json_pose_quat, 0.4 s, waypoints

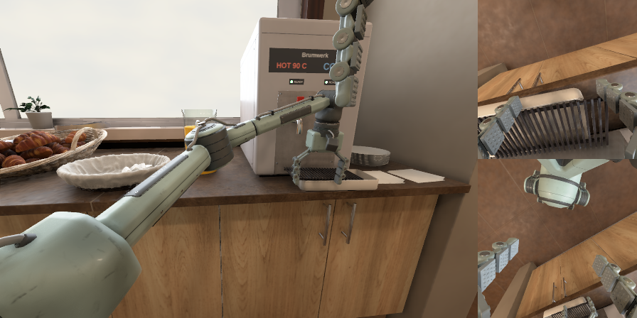R 332 31 256, 0 0 -100, 0 100 0, 116. L 700 211 33, 6 6 -100, -66 75 0, 116. Camera 140 59 255, 75 61 -26, 63 -77 0
{"right": {"position": [0.332, 0.031, 0.256], "rotation": [0.000, 0.001, -1.000, -0.001], "gripper": 0.116}, "left": {"position": [0.700, 0.211, 0.033], "rotation": [0.039, -0.351, 0.935, 0.016], "gripper": 0.116}}

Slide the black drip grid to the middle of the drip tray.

{"left": {"position": [0.694, 0.213, 0.039], "rotation": [0.070, -0.353, 0.933, 0.018]}}
